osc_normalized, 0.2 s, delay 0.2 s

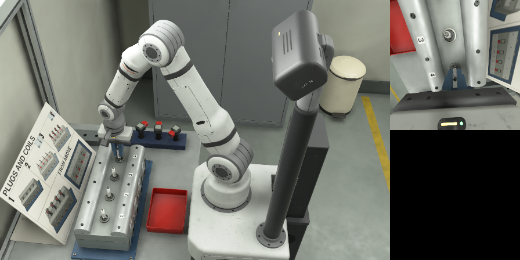R 449 -173 151, 0 -1 -100, 100 -7 0, 9. Base. Camera 131 856 1341, 3 -70 -71, -100 -7 2

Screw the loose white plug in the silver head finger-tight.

[-0.002, 0.000, 0.000, 0.007, -0.010, -0.652, 1.00, 0.000, 0.000, 0.000]
